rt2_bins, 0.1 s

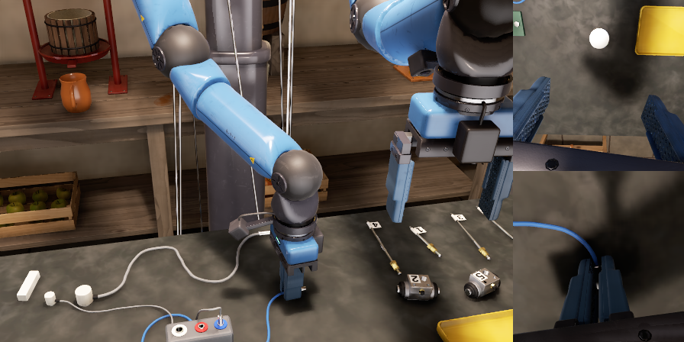R 485 84 12, 0 0 -100, -97 -23 0, 9. L 682 216 313, 0 0 -100, 0 100 0, 94. Camera 1141 -13 633, -86 5 -51, 5 100 1

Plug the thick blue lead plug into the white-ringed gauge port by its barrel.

0 128 128 131 128 128 128 239 128 128 128 128 128 128 0
